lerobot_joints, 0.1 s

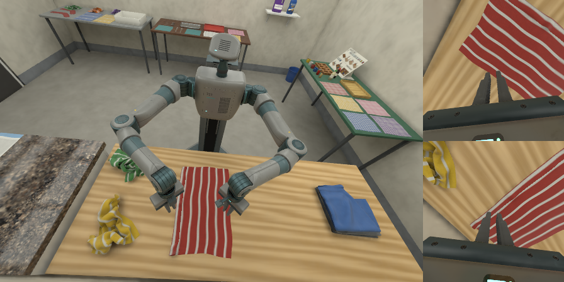R joints 90 29 -85 79 -94 90 6, 732 -175 967, 9 2 -100, -69 72 -5, 15. L joints 90 20 -85 78 84 -92 13, 720 93 966, 9 0 -100, -69 -72 -7, 16. Torso joints 683. Base. Camera 941 -53 1752, -63 4 -77, -6 99 11
{"right_j1.pos": 90.1, "right_j2.pos": 28.7, "right_j3.pos": -85.4, "right_j4.pos": 78.8, "right_j5.pos": -94.3, "right_j6.pos": 90.2, "right_j7.pos": 6.0, "right_grip.pos": 12, "left_j1.pos": 89.6, "left_j2.pos": 20.5, "left_j3.pos": -84.5, "left_j4.pos": 78.2, "left_j5.pos": 83.6, "left_j6.pos": -92.2, "left_j7.pos": 13.5, "left_grip.pos": 12, "t1.pos": 683.1, "forward.pos": 0.0, "left.pos": 0.0, "turn_left.pos": 0.0}

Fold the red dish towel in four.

{"right_j1.pos": 90.6, "right_j2.pos": 29.0, "right_j3.pos": -85.9, "right_j4.pos": 80.0, "right_j5.pos": -93.9, "right_j6.pos": 90.1, "right_j7.pos": 2.8, "right_grip.pos": 12, "left_j1.pos": 89.6, "left_j2.pos": 20.6, "left_j3.pos": -84.3, "left_j4.pos": 78.6, "left_j5.pos": 84.1, "left_j6.pos": -92.7, "left_j7.pos": 15.3, "left_grip.pos": 10, "t1.pos": 682.9, "forward.pos": 0.2, "left.pos": 0.0, "turn_left.pos": 0.0}
